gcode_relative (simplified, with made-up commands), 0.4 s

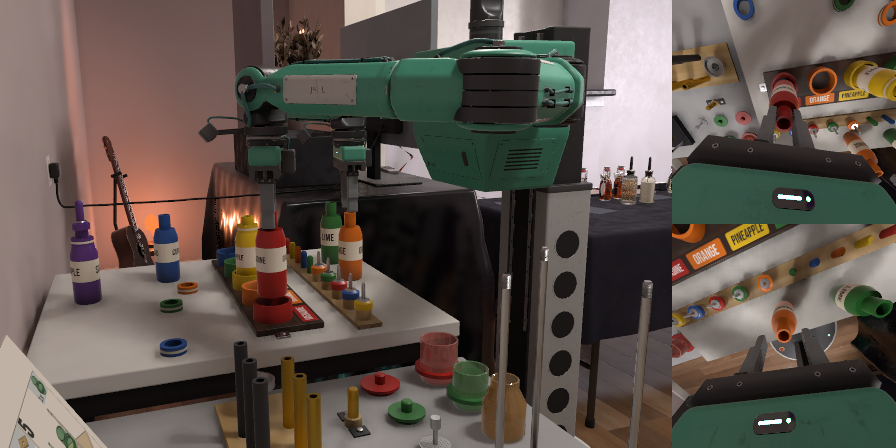R 381 16 160, 0 1 -100, -17 -99 -1, 52. L 601 221 181, 0 0 -100, -32 -95 0, 23. Base. Camera 824 1175 368, -33 -92 -20, -94 34 -1

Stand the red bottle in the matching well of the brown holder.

T1 G91 G1 X0.2 Y0.3 Z-27.9
T2 G91 G1 X0.4 Y-0.3 Z-32.6 A0.0 B0.0 C0.5 S0.0
